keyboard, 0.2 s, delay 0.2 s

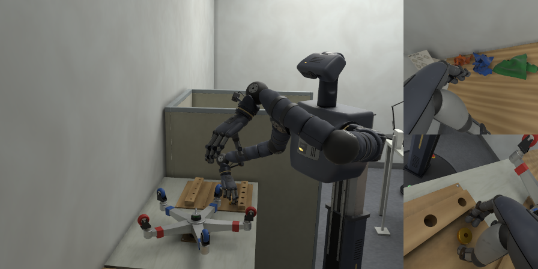R 161 890 1963, 0 100 0, 29 0 -96, 41, tips 15 19 124, 24 75 126, 6 75 125, -10 40 66, -22 39 59. L 73 393 1205, 0 100 0, 90 0 43, 96, tips 15 12 123, 21 -106 124, 4 -106 125, -13 -107 122, -28 -104 102. Base. Camera 1672, 0 26 97, 100 0 0

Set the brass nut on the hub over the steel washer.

R> f2
